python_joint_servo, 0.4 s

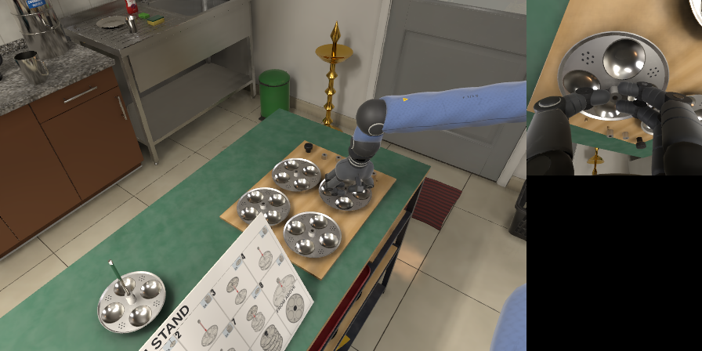R joints 122 59 -124 116 -74 -5 90, 733 -445 32, 26 -12 -96, 60 80 6, 9, tips 0 -18 158, 15 15 160, -15 13 159. Torso joints 570. Base. Camera 175 240 894, 62 -40 -68, -58 -81 -4
arm.servo_j([2.125, 1.030, -2.167, 2.018, -1.297, -0.087, 1.577])
arm.gripper.move(0.009)
arm.move_thumb(0.000, -0.018, 0.158)
arm.move_index(0.015, 0.015, 0.160)
arm.move_middle(-0.015, 0.013, 0.159)
torso.move(0.570)
base.move(0.000, 0.000, 0.000)

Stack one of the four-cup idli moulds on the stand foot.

arm.servo_j([2.205, 0.996, -2.139, 2.027, -1.348, -0.001, 1.573])
arm.gripper.move(0.000)
arm.move_thumb(0.000, -0.004, 0.150)
arm.move_index(0.015, 0.001, 0.152)
arm.move_middle(-0.015, 0.003, 0.155)
